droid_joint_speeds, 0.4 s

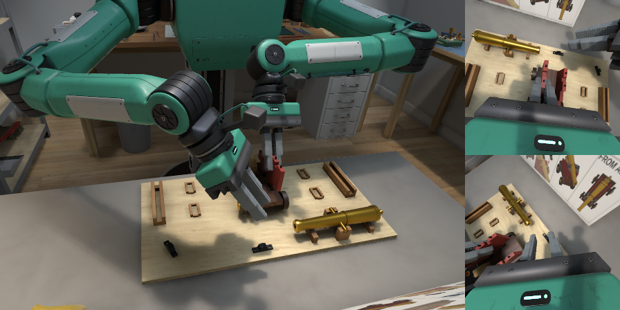R joints 68 38 -64 89 -99 64 -13, 717 -124 108, 32 53 -78, 85 -53 -1, 25. L joints 83 16 -91 106 -134 84 90, 606 -51 99, 60 -10 -80, -6 -100 7, 7. Torso joints 521. Base. Camera 1054 -293 462, -78 27 -57, 30 95 5

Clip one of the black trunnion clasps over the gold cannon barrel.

[-0.06, -0.15, 0.06, -0.46, 0.49, 0.19, -1.13, 0.77, 0.00, 0.00, 0.00, 0.00, -0.01, 0.00, 0.00, 1.00, 0.000, 0.000, 0.000, 0.000]
